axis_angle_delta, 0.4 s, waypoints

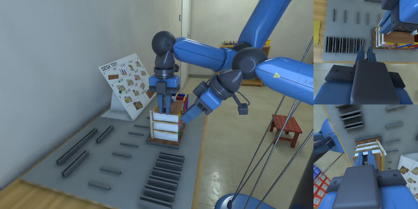R 488 44 987, 0 1 -100, 100 -9 0, 15. L 406 116 1004, 63 -13 -77, -21 -98 0, 12. Base. Camera 383 597 1267, 21 -88 -42, -98 -22 -4

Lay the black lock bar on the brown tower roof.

right position: 0.0 0.0 0.0; gripper: 3.2
left position: 0.0 0.0 0.0
base: 0.0 0.0 0.0
